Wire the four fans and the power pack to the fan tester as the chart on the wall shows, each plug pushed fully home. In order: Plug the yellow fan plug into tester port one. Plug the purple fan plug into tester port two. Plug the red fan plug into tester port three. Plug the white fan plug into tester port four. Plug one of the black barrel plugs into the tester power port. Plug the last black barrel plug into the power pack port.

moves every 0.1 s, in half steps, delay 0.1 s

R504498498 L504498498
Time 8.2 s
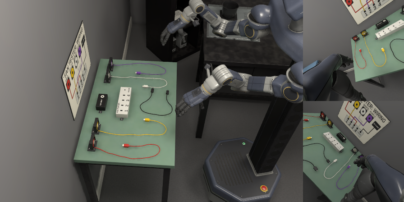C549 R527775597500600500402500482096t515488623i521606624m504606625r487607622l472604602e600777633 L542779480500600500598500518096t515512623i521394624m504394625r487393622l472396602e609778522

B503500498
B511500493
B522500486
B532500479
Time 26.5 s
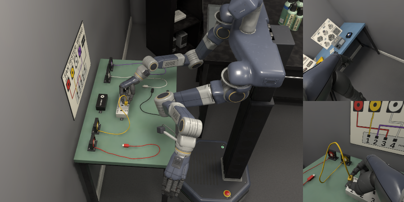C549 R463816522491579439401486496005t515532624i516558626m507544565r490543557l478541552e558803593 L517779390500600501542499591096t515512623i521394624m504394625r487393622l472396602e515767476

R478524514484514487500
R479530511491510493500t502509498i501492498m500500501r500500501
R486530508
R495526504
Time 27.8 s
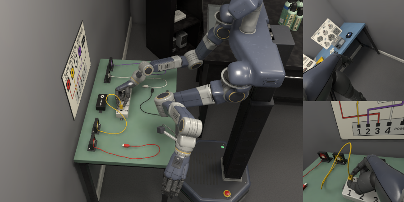C549 R457825524489571430401492507004t516532625i516559627m507544566r490543558l478541552e558803593 L517779390500600501542499591096t515512623i521394624m504394625r487393622l472396602e515767476

R506512500502500514500
R506510500499500509500
R503508501
R503506501
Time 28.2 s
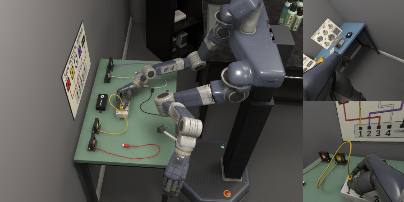C549 R457828524483570431402482506004t516532625i516559627m507544566r490543558l478541552e562805592 L517779390500600501542499591096t515512623i521394624m504394625r487393622l472396602e515767476

R504506500504500498500
R506502498516502496500t500509498i502490497
R502500495529504492500t500510497i502488496m500500499r500500499
R501498493537504489500t500512497i502487496m500501498l500501499
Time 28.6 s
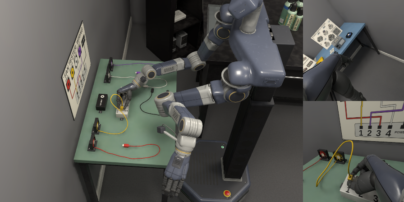C549 R458828524484575436402484506004t516532625i516559627m507544566r490543558l478541552e562805592 L517779391500600500542499591096t515512623i521394624m504394625r487393622l472396602e515767476

R500498496539504490500t501513496i502486495r500500498
R498500496539504490500t501515495i502485495
R499502498539504490500t502516495i503483494m500500499
R501502497539504490500t501516495r499501499
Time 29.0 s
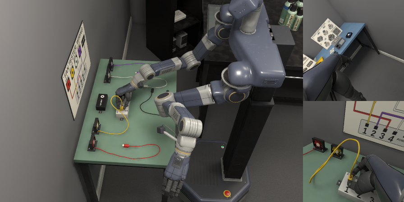C549 R457828524488591461401489505004t515533624i516558626m507545564r490542556l478542551e553802588 L517779390500600501542499591096t515512623i521394624m504394625r487393622l472396602e515767476

R499504498536502492500t501515495e450468484
R501504502523502493500
hold
R502504506502500499500
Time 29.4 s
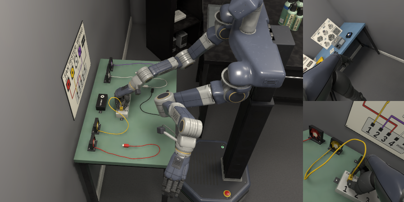C549 R457828523492598480400493505004t516533624i517558627m507545563r489543556l478542551e545796585 L517780390500600501542499591096t515512623i521394624m504394625r487393622l472396602e515767476

hold
hold
hold
hold
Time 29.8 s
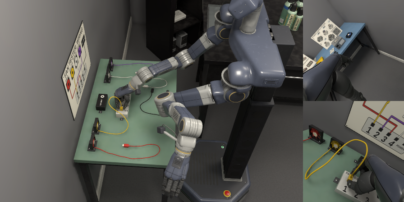C549 R457828523492598480400492504004t516533624i517558627m507545563r489543556l478542551e544796585 L517779390500600501542499591096t515512623i521394624m504394625r487393622l472396602e515767476

R503506507497500499500t502520493i502480492
R503508507494502500500t503531486i504469484m500500501r500499501
R505510507496504500500t505538481i507462478
R507512506497504499500t505538480i507462477m499500500
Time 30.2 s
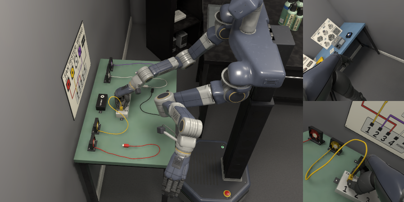C549 R457828524491597478400492505003t516533624i517558626m507545564r490543556l478542551e545797586 L517779390500600501542499591096t515512623i521394624m504394625r487393622l472396602e515767476

R502512506499498498500i507461477m500500499r500501499
R500514506501494497500
R504516505502500499500t504537481i508461477
R508516503503506501500
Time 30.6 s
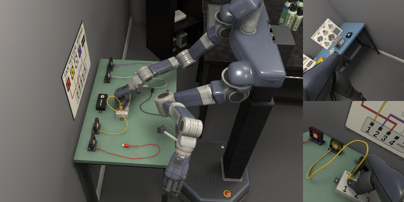C549 R457829524491597477400492504002t517535624i516558626m507545563r490543556l478542551e546797586 L518779390500600501542499591096t515512623i521394624m504394625r487393622l472396602e515767476

R506518504501500502500i508459476
R502520504500494500500
R504522505502498499500
R506524504503506501500
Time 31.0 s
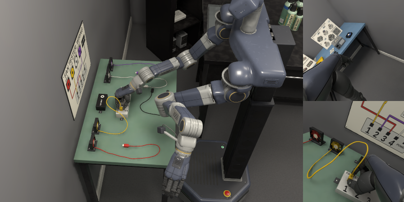C549 R457829524489596476401489503002t517535624i516558626m507545563r490543556l478542551e547798586 L518779390500600501542499591096t515512623i521394624m504394625r487393622l472396602e515767476

R505528502502504499500
R503528501
R503528503502498499500
R506530504
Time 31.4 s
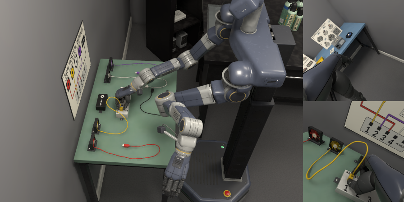C549 R457830524487596476401488505002t517535624i516559626m507545563r490543556l478542551e548799586 L518779391500600500542499591096t515512623i521394624m504394625r487393622l472396602e515767476

R506532504502500499500
R506532504
R506532504
hold
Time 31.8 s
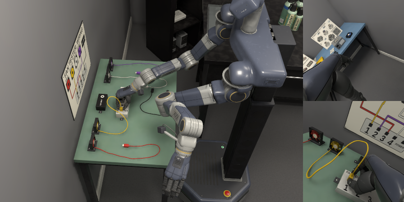C549 R457830524485596476401486504002t517536623i516559627m507545563r490543556l478542551e549800586 L518779391500600501542499591096t515512623i521394624m504394625r487393622l472396602e515767476

hold
R503520503t502530487i507463481
R503510501t501525490i506467485
R503504501t500522492i505470487
R503500501t501521492i505473488
Rt500515495i503481492m500500502r500499502l501499501
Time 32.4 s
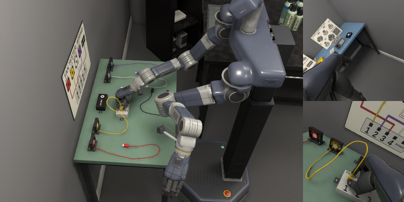C549 R457830524486596477401487505003t517534624i516559627m507545563r490543556l478542551e549799586 L517780390500600501542499591096t515512623i521394624m504394625r487393622l472396602e515767476

R504500500502500499500t499501499i501497498m500499504r500499503l500499503
Rt498492500i499509499m500497508r500498508l501498504
Rt498490501i499510499m499499508r500498507
Rt498490501i499510499l501498504
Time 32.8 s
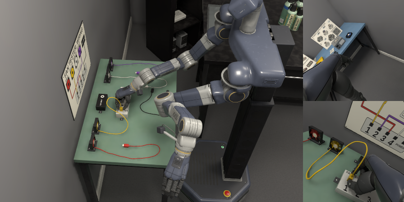C549 R457830524487597478401488505005t516532624i516561626m507544567r490542560l478540554e548799586 L517779390500600501542499591096t515512623i521394624m504394625r487393622l472396602e515767476

Rt500496500i500504499m500501503r500499503
Ri500501500m500500502r500500502
R502496504l500500502
R509484516i500499500
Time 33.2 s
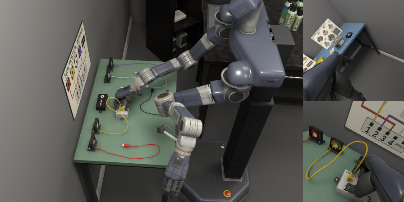C549 R457830524487597478401488505018t515524624i515570625m506543573r490540566l479538558e548799586 L517779390500600501542499591096t515512623i521394624m504394625r487393622l472396602e515767476

R516468528i500499500
R522452538503492503500
R525440544506482504500
R522438543510476504500e502494536
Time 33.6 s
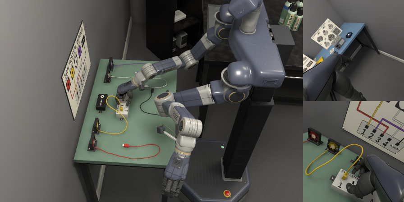C549 R460823529486597479401487502017t515524624i515570625m506543574r490540566l478539559e551800589 L517779390500600501542499591096t515512623i521394624m504394625r487393622l472396602e515767476

R519442540514470507500e496490538
R518450544514468507500e503490538
R521458550513468505500e507492538
R521464556512468508500
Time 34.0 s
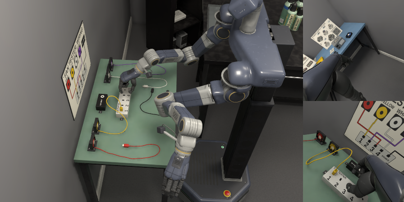C549 R464811539486598485404483480017t515524624i515570625m506543574r490540566l478539559e552799597 L517779390500600501542499591096t515512623i521394624m504394625r487393622l472396602e515767476

R521472561512468508500
R520482565514468507500
R520488565514468507500
R520494565513468505500
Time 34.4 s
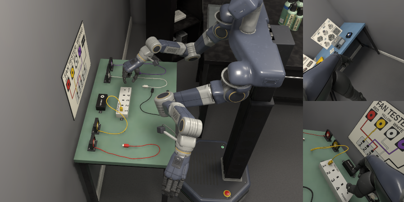C549 R468805552483598490413480455017t515524624i515570625m506543574r490540566l478539559e556799605 L517779391500600501542499591096t515512623i521394624m504394625r487393622l472396602e515767476

R519498568513468505500
R519500568514468507500
R519504568514468507500e520492533
R519508568514468507500e520490533
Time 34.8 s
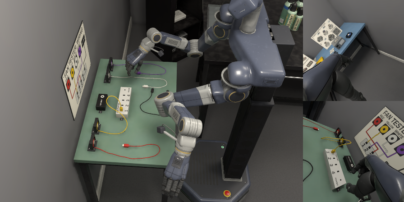C549 R472804567479598496428482433017t515524624i515570625m506543574r490540566l478539559e562798612 L517779391500600501542499591096t515512623i521394624m504394625r487393622l472396602e515767476

R519510568514468507500
R520514565512468508500
R520518563512468508500
R519524561514468507500
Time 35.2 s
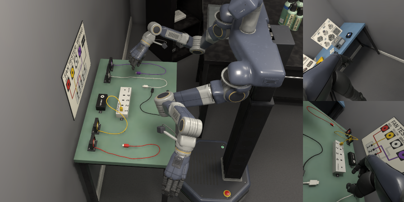C549 R476807582474596500447485416017t515524624i515570625m506543574r490540566l478539559e567797618 L517779391500600501542499591096t515512623i521394624m504394625r487393622l472396602e515767476

R519528561514468507500
R517534558514468507500
R516538554514470507500
R516540543513472505500
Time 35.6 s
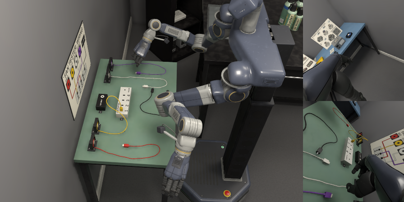C549 R479813595468595502470492405017t515524624i515570625m506543574r490540566l478539559e570796621 L517779391500600500542499591096t515512623i521394624m504394625r487393622l472396602e515767476

R514536533510476504500
R509526522508484503500
R506518515505490502500
R505508507503494501500
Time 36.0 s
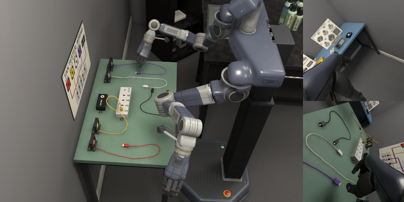C549 R481821603464593503488498401017t515524624i515570625m506543574r490540566l478539559e572795622 L517779391500600500542499591096t515512623i521394624m504394625r487393622l472396602e515767476

R503502501
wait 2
R502498499
hold
R502506499500500506500e509502501
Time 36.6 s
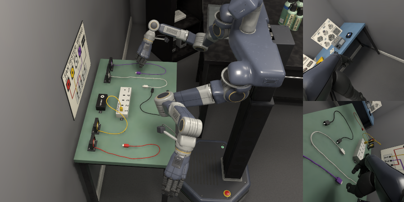C549 R482822604463593503490499400017t515524624i515570625m506543574r490540566l478539559e572795622 L517779391500600500542499591096t515512623i521394624m504394625r487393622l472396602e515767476

R499518498502500516500
R497532499504502524500
R498540501504502531500
R500544500504502535500
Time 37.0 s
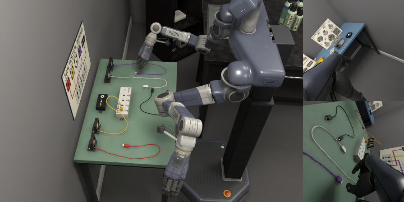C549 R481826604453588505490500401017t515524624i515570625m506543574r490540566l478539559e576798619 L517779391500600500542499591096t515512623i521394624m504394625r487393622l472396602e515767476

R502546499504500535500
R502544499503500529500
R500538500504502520500
R500530500503502512500t500504500i500495500
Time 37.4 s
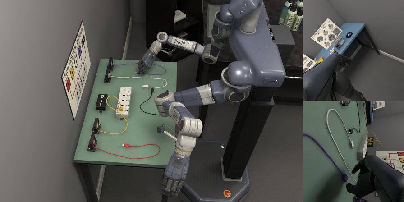C549 R479836604433574507490500401017t515524624i515570625m506543574r490540566l478539559e586806607 L517779391500600500542499591096t515512623i521394624m504394625r487393622l472396602e515767476

R502520499
R503510501t500504500i500495500
R503504501t500503500i500495500
Rt500503500i500495500
